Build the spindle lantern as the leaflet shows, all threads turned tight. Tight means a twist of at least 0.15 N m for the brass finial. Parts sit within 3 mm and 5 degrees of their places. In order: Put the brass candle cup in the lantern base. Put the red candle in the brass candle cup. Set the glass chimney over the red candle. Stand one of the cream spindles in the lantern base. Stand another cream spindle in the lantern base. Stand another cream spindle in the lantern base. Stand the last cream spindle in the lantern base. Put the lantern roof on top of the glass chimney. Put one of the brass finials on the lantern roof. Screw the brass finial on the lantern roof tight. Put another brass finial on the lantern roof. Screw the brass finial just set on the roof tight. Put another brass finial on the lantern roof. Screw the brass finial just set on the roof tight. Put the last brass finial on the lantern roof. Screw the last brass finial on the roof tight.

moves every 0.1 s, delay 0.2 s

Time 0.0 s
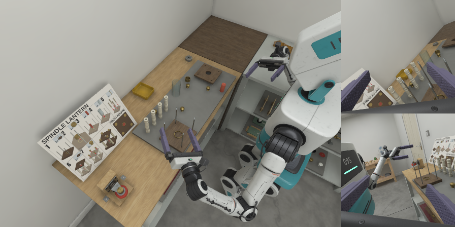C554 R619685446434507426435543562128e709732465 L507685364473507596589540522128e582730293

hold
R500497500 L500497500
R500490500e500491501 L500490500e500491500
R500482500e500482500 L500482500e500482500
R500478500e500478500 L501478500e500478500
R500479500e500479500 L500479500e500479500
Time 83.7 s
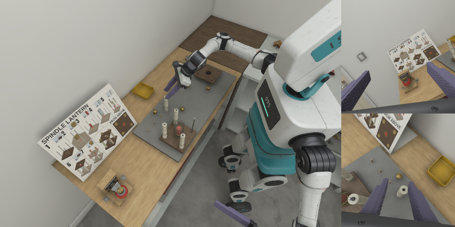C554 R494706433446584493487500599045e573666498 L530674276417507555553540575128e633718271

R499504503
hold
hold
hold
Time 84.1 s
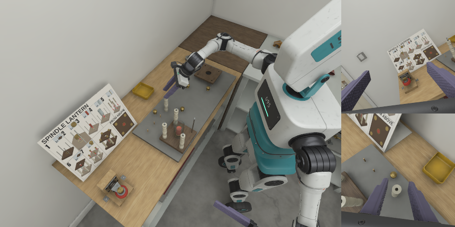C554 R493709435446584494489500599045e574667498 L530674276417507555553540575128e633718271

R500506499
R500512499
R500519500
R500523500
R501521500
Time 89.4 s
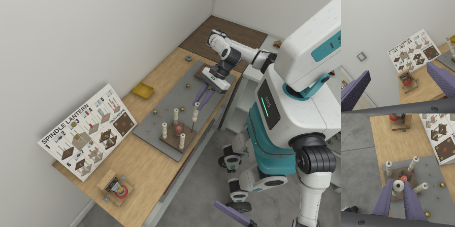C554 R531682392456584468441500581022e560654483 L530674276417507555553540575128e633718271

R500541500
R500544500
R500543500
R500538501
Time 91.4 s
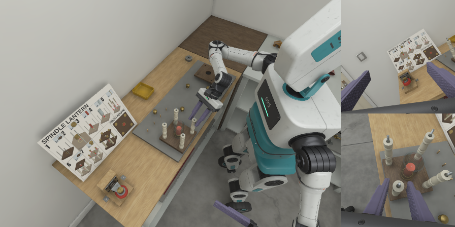C554 R531713392456584468441500581039e564670487 L530674276417507555553540575128e633718271

R496471518500504500500
R493484532501507499500
R491497544501509499500
R490504551500511499500
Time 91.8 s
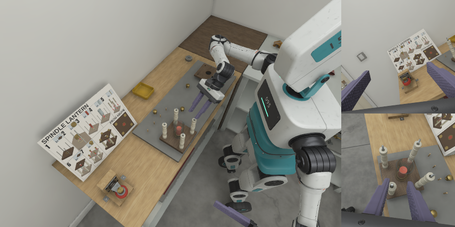C554 R529701400455584471446500584039e567664492 L530674275417507555553540575128e633718271

R490508554500512499500
R490510554501513499500e539497529
R493510554501513499500e540494525
R498509555501512499500
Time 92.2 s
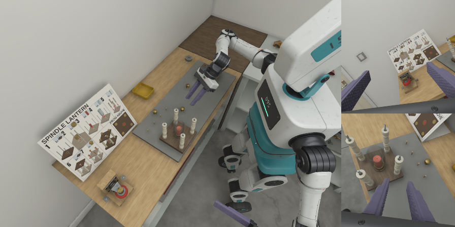C554 R525704423452585479462501592039e584664506 L530674276417507555553540575128e633718271

R503510555501512499500
R506510555501513499500
R508510555501512499540
R509510554501512499540
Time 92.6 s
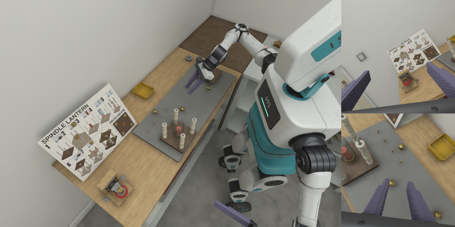C554 R526709448450586490480500598039e604661514 L530674276417507555553540575128e633718271

R513510553500513499540
R519511551500513498540
R524510549500512498540
R526510548501512499525e547485495
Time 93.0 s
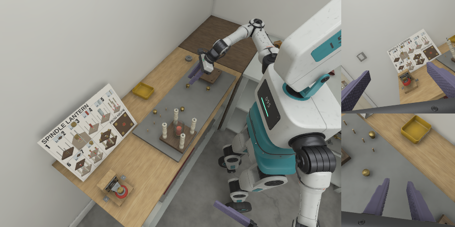C554 R532713471451587499499501600056e626654517 L530674276417507555553540575128e633718271

R528510547501512499500
R530510546500512499500
R533510544500513498500
R537509541500513498500
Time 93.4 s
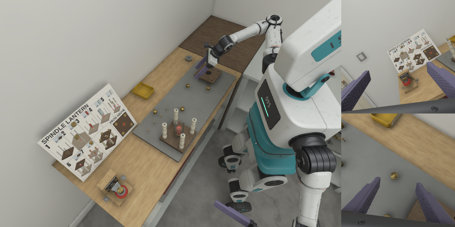C554 R545718492453588508517500599081e646647513 L530674276417507555553540575128e633718271

R540509538500512499500e540489480
R542509536500512499500
R541510535500512499500
R540511534500512498500
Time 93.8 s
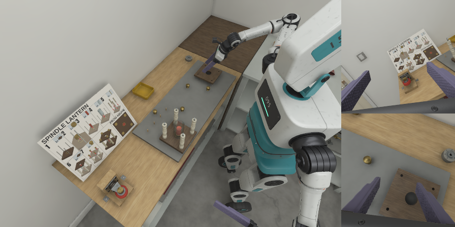C554 R562722509456589516536500593081e664642504 L530674276417507555553540575128e633718272

R533516529500512498500
R523524522500511499500
R512527514500508499500e499509503
R502522507500504499500
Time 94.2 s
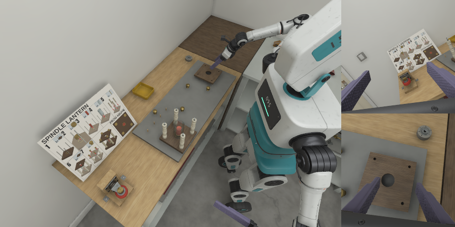C554 R577729522461589523551500586081e671639498 L530674276417507555553540575128e633718272

R498513502500502500500
R499505501
hold
R500500500
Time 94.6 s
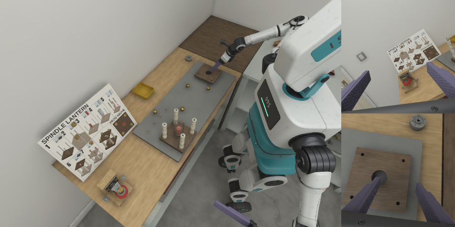C554 R577736524463589524555500583081e670642500 L530674276417507555553540575128e633718271

hold
R499503500
R497507501
R495512503
R493517505
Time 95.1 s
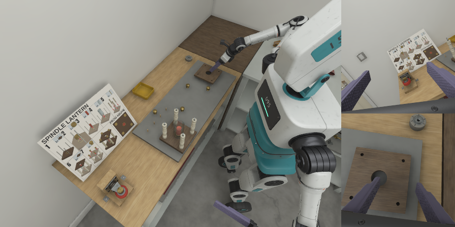C554 R577737524463590525555500583081e669643501 L530674276417507555553540575128e633718271

R493518505
R494514503
R496508502
R499503501
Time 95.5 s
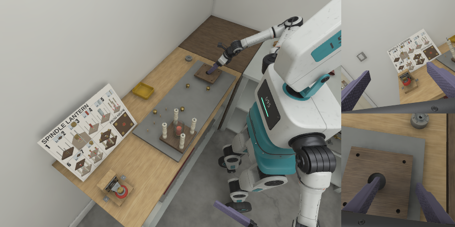C554 R574744526463590524555500583081e664646505 L530674276417507555553540575128e633718271

R500501500
hold
hold
R500500500500500500460
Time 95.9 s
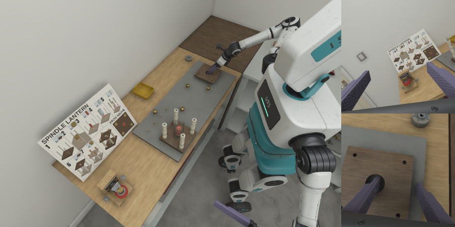C554 R574745526463590525555500583081e663647505 L530674276417507555553540575128e633718271

R500500500500500500460
R500500500500500500460
hold
R500500500500500500466
hold
R500495500
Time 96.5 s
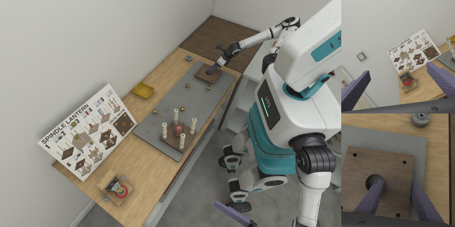C554 R574745526463589525555500583054e663647505 L530674276417507555553540575128e633718271

R499488500
R495480497
R489472492
R478470486
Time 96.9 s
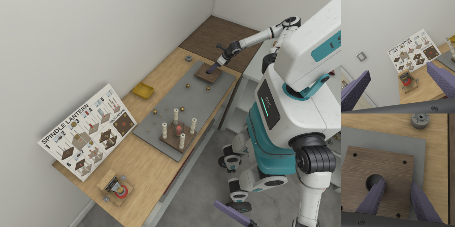C554 R573742526463590525555500583054e664645505 L530674276417507555553540575128e633718271

R468474481
R461479477
R459480475e464515518
R460480472e459516516
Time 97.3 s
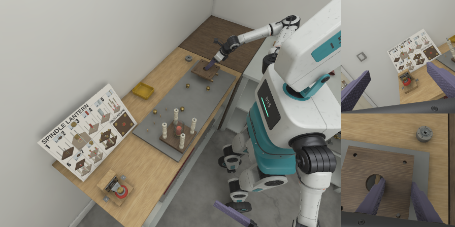C554 R562730519463590525555500583054e656646509 L530674276417507555553540575128e633718271

R463479469
R467479466
R469477463
R473478461
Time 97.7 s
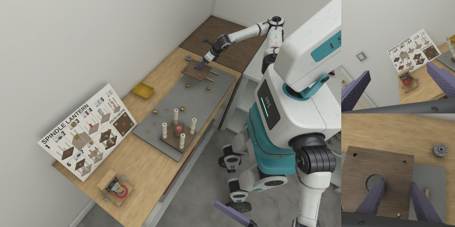C554 R545721506463590525555500583054e638653516 L530674276417507555553540575128e633718271

R477477460
R482477458
R487478455
R490478454e449502491
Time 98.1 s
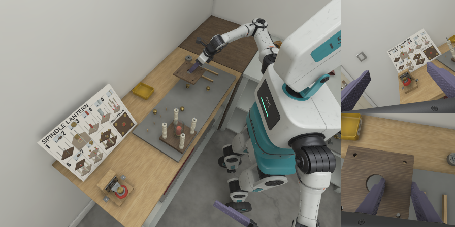C554 R534711489463590525555500583054e616658517 L530674276417507555553540575128e633718271

R493478454e450498487
R498479453e451496483
R503480452e452495480
R507480452499500500500e456485476 Le500499500
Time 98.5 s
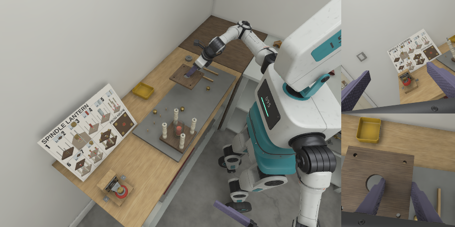C554 R530701469463589525555500583054e594658511 L530674276417507555553540575128e633718271

R510481452e461473473
R508483453e466465471
R504486452e469461466
R497493452e473462464
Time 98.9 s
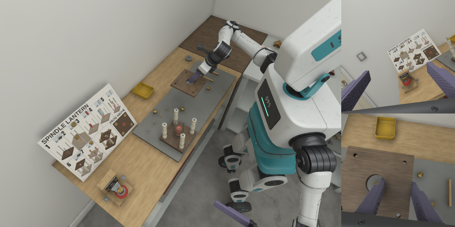C554 R533693447463589525555500583054e575647499 L530674276417507555553540575128e633718271

R489501452e476465460
R484506452e479468457
R481508453e479480455
R480509453e478494456
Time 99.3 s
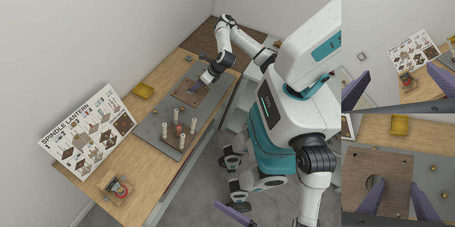C554 R530691426463590525556499583054e564631481 L530674276417507555552540575128e633718271

R480511454
R483514460
R487519471
R492520483
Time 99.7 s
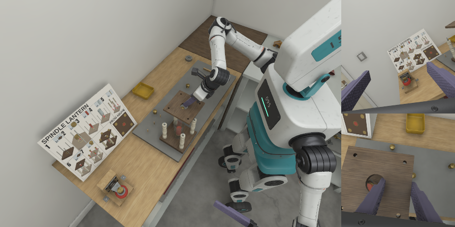C554 R521695406464590525556499583054e554630462 L530674276417507555552540575128e633718271

R497518493
R499512498
hold
hold
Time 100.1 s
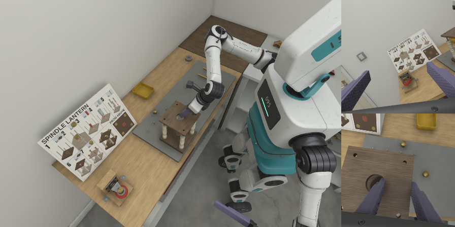C554 R518703400463590525555500583054e552634457 L530674276417507555553540575128e633718271

hold
R501501500
R501503500
R500506500
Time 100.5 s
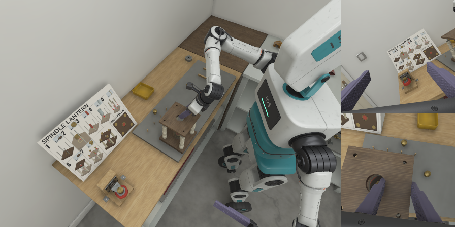C554 R518704400463590524555500583054e552635458 L530674276417507555553540575128e633718271

R500508500
R500508500
R500506500
R500503500
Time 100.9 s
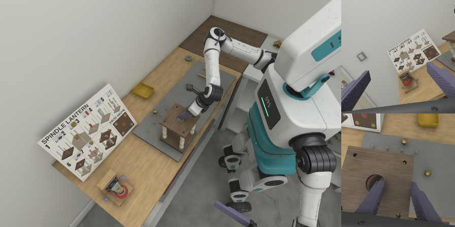C554 R519707400463590524555500583054e551636457 L530674276417507555553540575128e633718271

hold
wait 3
R499501500
R499502500
R500504500
